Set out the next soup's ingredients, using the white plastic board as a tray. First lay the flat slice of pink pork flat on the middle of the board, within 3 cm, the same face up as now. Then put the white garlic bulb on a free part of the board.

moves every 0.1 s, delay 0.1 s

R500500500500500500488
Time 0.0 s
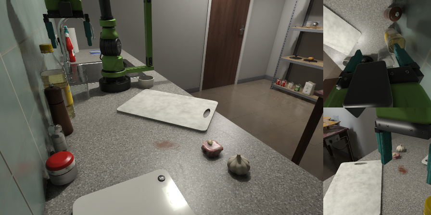C527 R424522406500600500409500459094e433458483

R507503497
R518508492499500499500
R530513486497500499500
R540517482497500499500
R545519480497500498500
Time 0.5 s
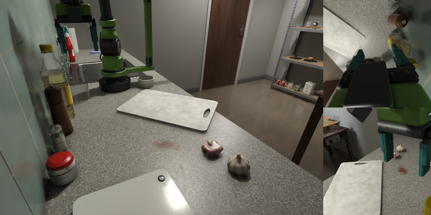C527 R434526402501600498409500459082e433459481

R547519479496500498500
R548519479496500498500
R547520479496500498500
R547520479496500498500
R547519479496500498500
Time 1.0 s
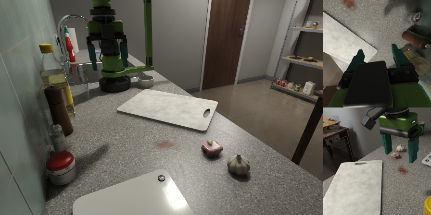C527 R460537390504600492409500459082e437461469

R547519479496500498500
R547520478496499498500
R547520478496499498500
R547520479496500498500
R546519479496500498500
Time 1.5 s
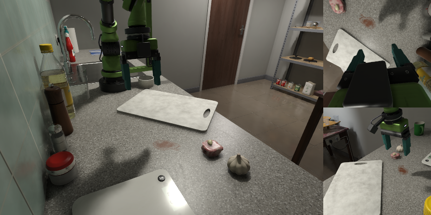C527 R485548378507599485409500458082e445468454

R546519478495500498500
R547519478495500498500
R547520478496500498500
R546520478496500498500
R546519478496500498500
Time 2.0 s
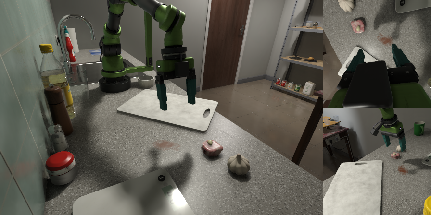C527 R511559367510597479409500458082e459481441

R545521478496500498500
R543524478495500498500
R533527483
R518528491
R507520495
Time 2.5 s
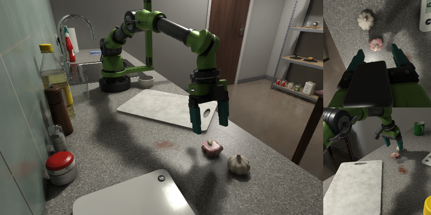C527 R532572357512596473409500459082e475504432

R502508498
hold
hold
hold
hold
R501509499499500500492
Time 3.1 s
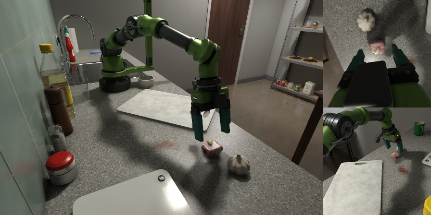C527 R533576356512595473409500459082e477509431

R502518498498500499500
R501523499
R500522499
R501519500500499500469
R500513500
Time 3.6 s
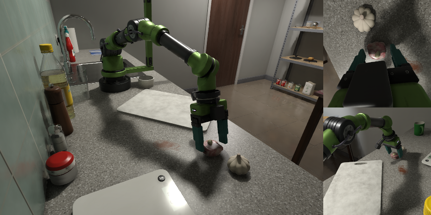C527 R533586356513595471409500458067e477511430

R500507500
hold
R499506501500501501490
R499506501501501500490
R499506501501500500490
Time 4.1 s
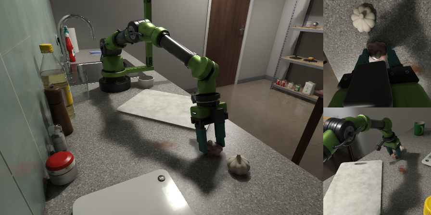C527 R534587355513595470409500458053e477512430

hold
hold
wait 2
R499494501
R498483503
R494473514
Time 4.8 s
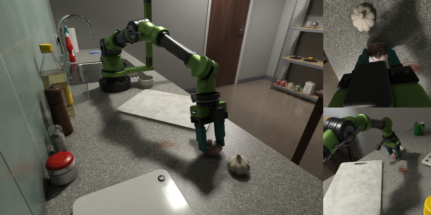C527 R534585356513595471409500458053e477512430

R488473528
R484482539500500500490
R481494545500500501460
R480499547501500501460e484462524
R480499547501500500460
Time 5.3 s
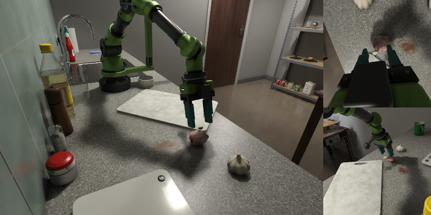C527 R526576374513595471409500458055e471489440

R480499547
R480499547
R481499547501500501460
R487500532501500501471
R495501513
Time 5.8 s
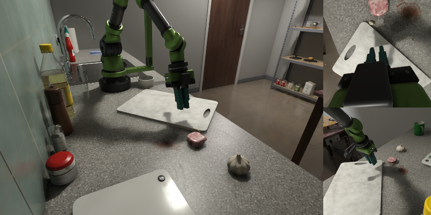C527 R516575399514595471409500458007e463473455

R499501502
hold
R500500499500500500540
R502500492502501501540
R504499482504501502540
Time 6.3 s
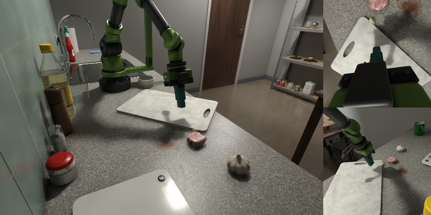C527 R515576400513595472409500458000e462472457

R507499471506502502540
R510498463508503503540
R511498459509503504540
R510498458509503504540
R509498463508503503537
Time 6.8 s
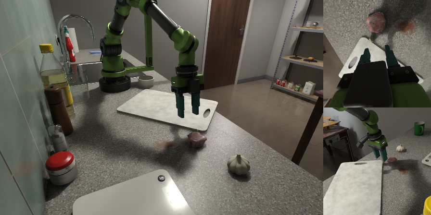C527 R520575382506599485407500462052e467483443

R508499467508503503500
R507502474506502503500
R505507481
R503507488
hold
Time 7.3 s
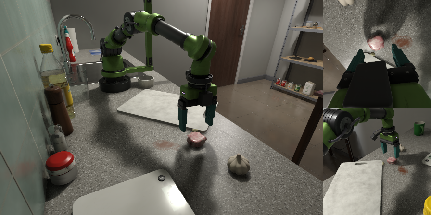C527 R523576368501600496406500465082e474505431

hold
hold
R501501500
R502508499500497499500
R502517498499494499490
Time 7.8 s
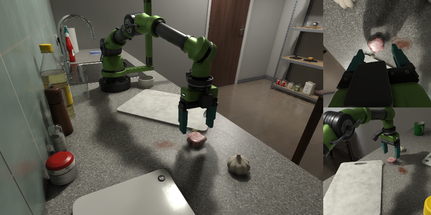C527 R523577367502600495406500465082e475507430

R501523498499495500500
R501524500500497500500
R501519500
R500513500
R500506500
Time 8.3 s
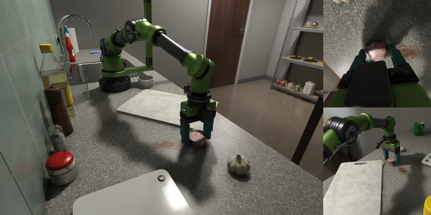C527 R524588366502600495409500459072e475512428

R500502500
hold
R500500500500500500460
R500500500500500500460
R500500500500500500460
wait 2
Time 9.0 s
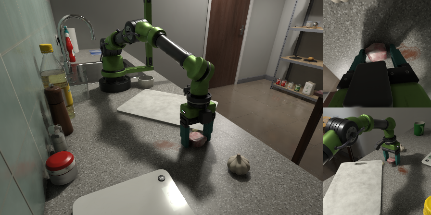C527 R524589366503600495409500459067e475512428

R500500500500500500460
R500500500500500500490
R500500500500500500490
R500500500500500500490
R500500500500500500490
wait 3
R500489500
R499477502
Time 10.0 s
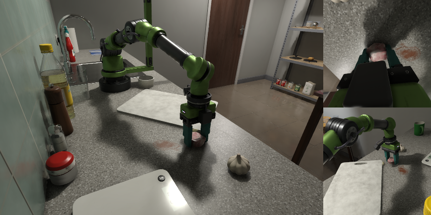C527 R524589366503600495409500459052e475512428

R496471513500502500500
R491474527500505500500
R488483538500506500500
R485493545500507500500
R484498548501508501500
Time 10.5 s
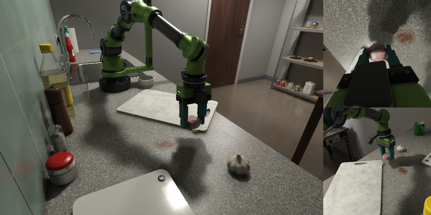C527 R521577377503600494407500464052e471494436

R484499548501508501500
R484500548501508500500
R484499549501508500500
R484499548501508501500
R484499547500508501500
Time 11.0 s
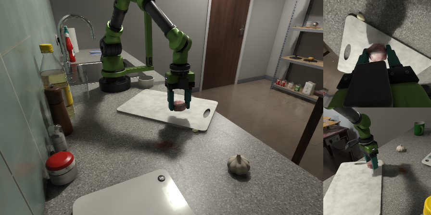C527 R512577403502600494402501479052e464476451

R484501546500509500500
R486505541501508500500
R491512528501505501500
R495517516
R498512507
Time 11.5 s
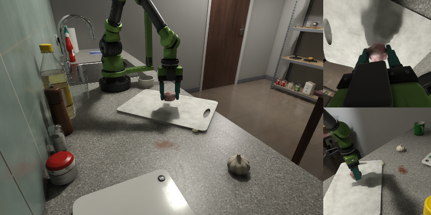C527 R505579425500600494400500493052e460468463

hold
hold
hold
R500504500
R500508500
R500510500
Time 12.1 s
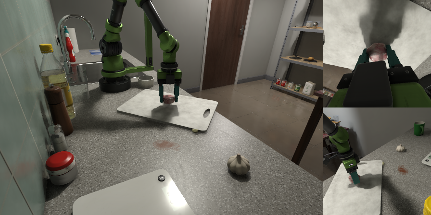C527 R504583427500600494400500493052e462469463

R500509500500500500524
R500506500
R500503500
hold
hold
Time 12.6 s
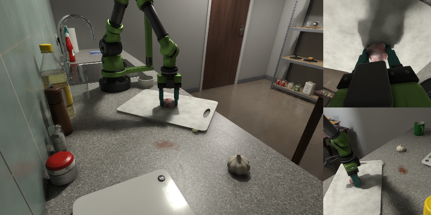C527 R504587427500600494400500493058e464470461

hold
hold
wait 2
R500487499
R501474497
R505470489500503499500
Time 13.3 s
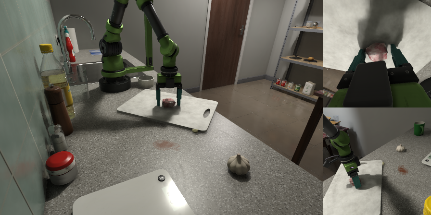C527 R504585427500600494400500493076e463469462

R509474479501506500464
R513484466502510500500e504509483
R518495457502514500500
R520500452501515500500
R520501450501515499500
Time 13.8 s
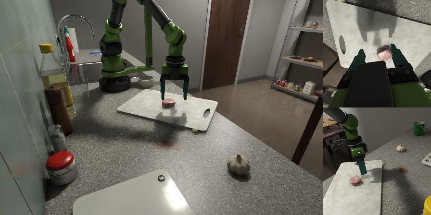C527 R510574413500600496400500507076e463472457

R520501449501515499500
R521501451501515499500
R519502456501515499500
R516504463501514499500
R511510472500509500500
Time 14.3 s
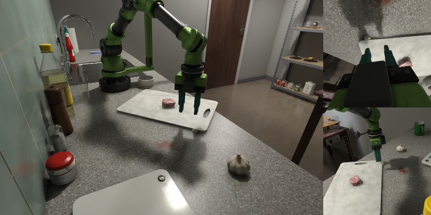C527 R521574387500600500406500535040e473489442

R507514482
R504510491
hold
R500500500500500499500
R500500500
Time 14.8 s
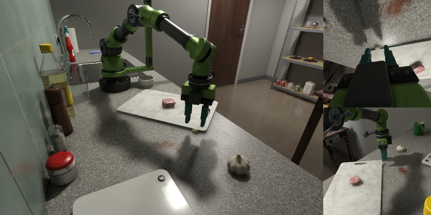C527 R524579378499600500410500543040e477500436

R500500500500502500500
R501500500500514500500
R501500500500528500500
R500500500500540500500
R500500500500549500500
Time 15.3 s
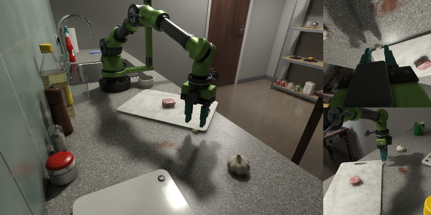C527 R524579378500600500421500561040e478500437

R500500500500553500500
R500500500500554500500
R500500500500552500500
R500501500500546500500
R500507501500532500500
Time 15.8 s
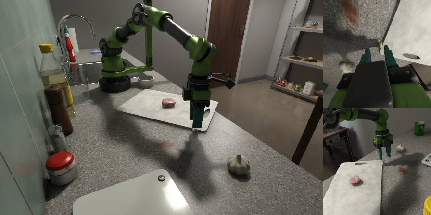C527 R524579378500600500505500600040e482501440

R501513502500518500500
R500516501500510501500
R500515501500507500500
R501513501500504500500
R500510500
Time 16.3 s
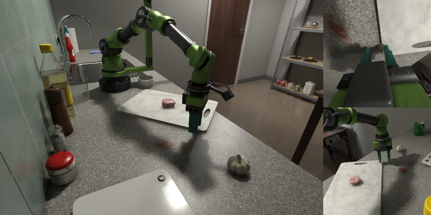C527 R524585378500600500541500591040e484503440

R499505498
R498502495
R497502493
R496502493
R496502493
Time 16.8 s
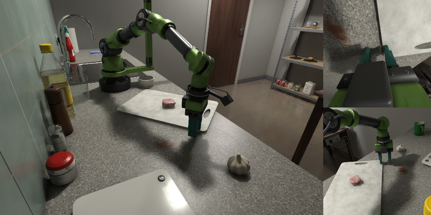C527 R524587377500600501542499591040e484505439

R496502493
hold
hold
hold
R500502503
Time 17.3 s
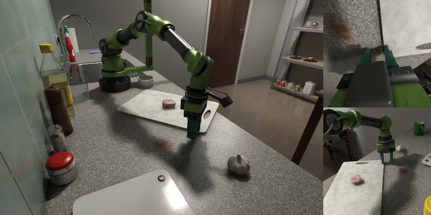C527 R523587375500600501542499591041e484507438

R502502506
R504502509
R505502511500500500500
R504502511
R504501509
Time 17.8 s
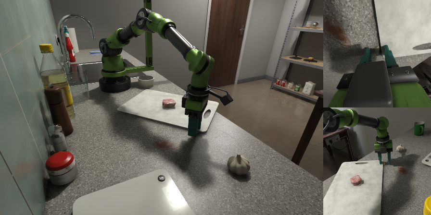C527 R524587378500600500542500591040e484505440

R503497505500502500500
R500494500500503500486
R498493495500507500500
R497496493500509500500
R498499495500506500500
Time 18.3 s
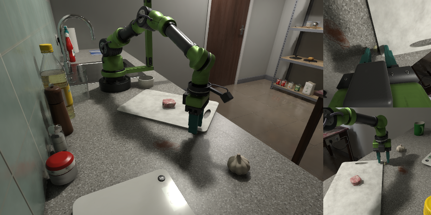C527 R525585379500600500549500587038e485503441

hold
hold
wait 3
R492500501500497500497
R484501501500495500500
R481503502500494500500
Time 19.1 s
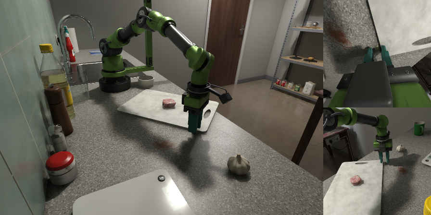C527 R523585378500600500551500586026e484503441

R483505502500494500500e490488499
R489509501500496500500
R496511500
R501508503
R503503506
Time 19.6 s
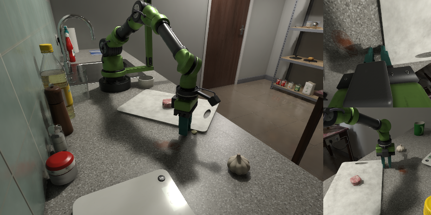C527 R516589379500600500543500590023e481499440

R504500508
R504500507
R505500501
R507500497
R510501495
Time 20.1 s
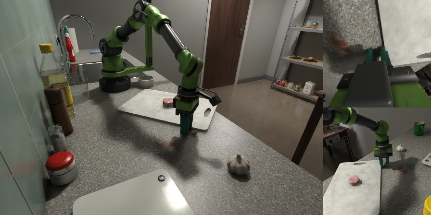C527 R518589381500600500543500590023e482499441

R511501495
R510500495
R509500495
R505501497
hold
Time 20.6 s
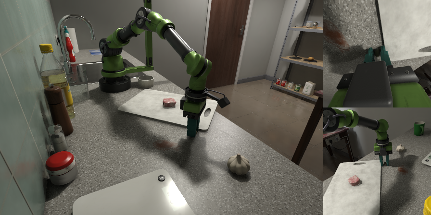C527 R524590379500600500543500590023e484504440

hold
R500500500500500500497
hold
hold
hold
R500500500500500500497
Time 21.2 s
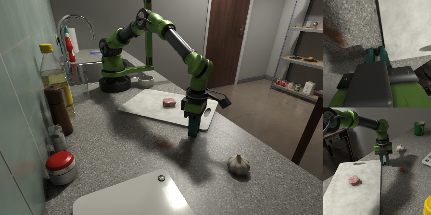C527 R524590379500600500544500590020e484505439

hold
R500500500500500500497
hold
R500500500500500500497
hold
R500500500500500500497
hold
R500500500500500500497
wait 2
R500487499
R500473501
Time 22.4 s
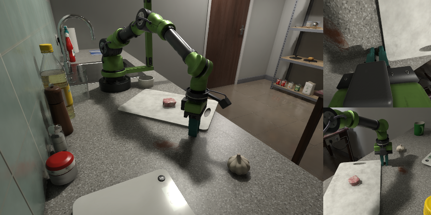C527 R524590379500600500544500590014e484505439

R498466508500499500500
R495469514500497500500
R495479513500491500500
R496491509500484500500
R497497509500482500500
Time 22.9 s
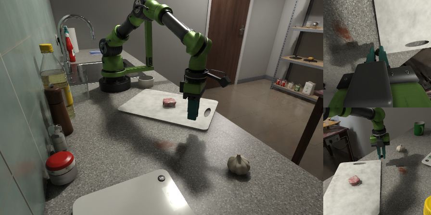C527 R522575383500600500538500593014e481494445

R496498510500482501500
R495499513501482501500
R494500516501482500500
R493500516500481500500
R493500517500481500500
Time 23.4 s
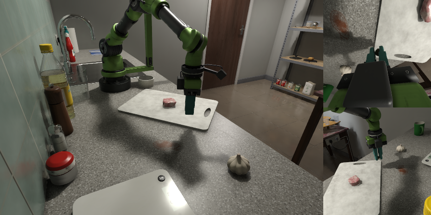C527 R520574389500600500504500600014e478488448

R493500517500482500500
R494500517500482500500
R494500517500482500500
R493500517501482500500
R493500516501482500500
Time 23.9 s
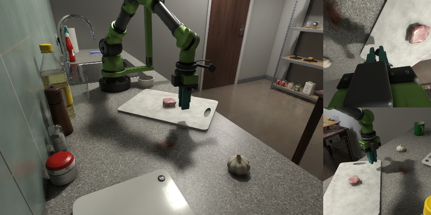C527 R517574399500600500469500595014e474480453

R494500517500481500500
R494500517500481500500
R494500517500482500500
R493500517500482501500
R493500517500482501500
